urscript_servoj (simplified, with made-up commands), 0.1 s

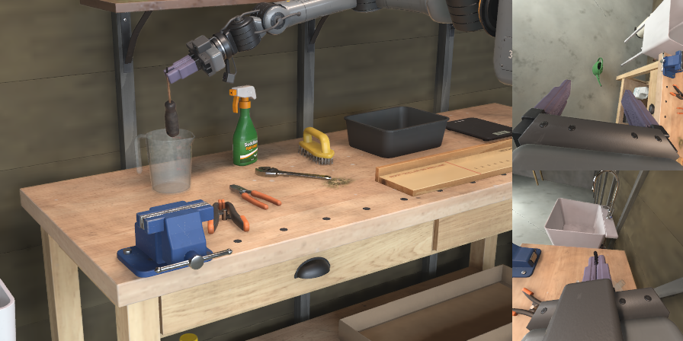R joints 63 93 -74 90 -13 -5 72, 588 -662 310, 90 -13 -41, 2 -94 34, 5. L joints 27 102 -5 140 -65 3 -32, 410 349 364, 56 -15 -81, 3 -98 20, 94. Torso joints 518. Base. Camera 1374 958 653, -51 -80 -31, -84 54 0
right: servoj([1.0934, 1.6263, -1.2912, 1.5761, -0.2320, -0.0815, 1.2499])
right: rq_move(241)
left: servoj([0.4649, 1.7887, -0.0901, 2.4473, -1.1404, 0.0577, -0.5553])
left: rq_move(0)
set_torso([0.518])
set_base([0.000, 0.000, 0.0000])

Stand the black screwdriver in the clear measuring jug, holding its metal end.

right: servoj([1.0398, 1.5902, -1.3373, 1.5372, -0.1256, -0.0971, 1.2892])
right: rq_move(255)
left: servoj([0.4639, 1.7885, -0.0891, 2.4475, -1.1404, 0.0575, -0.5549])
